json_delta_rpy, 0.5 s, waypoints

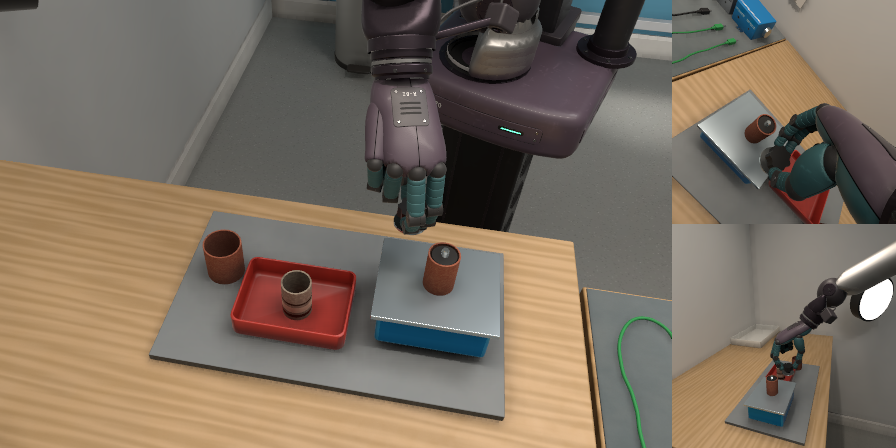R 452 66 145, 0 -1 -100, 80 60 -1, 24, tips 15 28 124, 24 67 125, 7 67 125, -10 42 56, -22 42 51. Camera 900 236 609, -60 -35 -72, -52 85 2

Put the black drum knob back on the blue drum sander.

{"arm": {"position": {"x": 20.8, "y": 51.6, "z": 8.8}, "rotation": {"roll": 0.1, "pitch": -0.1, "yaw": 16.1}, "grip": 0.10, "thumb": {"thumb_x": 1.7, "thumb_y": 12.4, "thumb_z": -3.4}, "index": {"index_x": -1.0, "index_y": -7.5, "index_z": -1.8}, "middle": {"middle_x": -0.2, "middle_y": -5.2, "middle_z": -1.7}, "ring": {"ring_x": -0.2, "ring_y": 0.2, "ring_z": -0.2}, "little": {"little_x": 0.5, "little_y": 0.0, "little_z": -0.1}}}
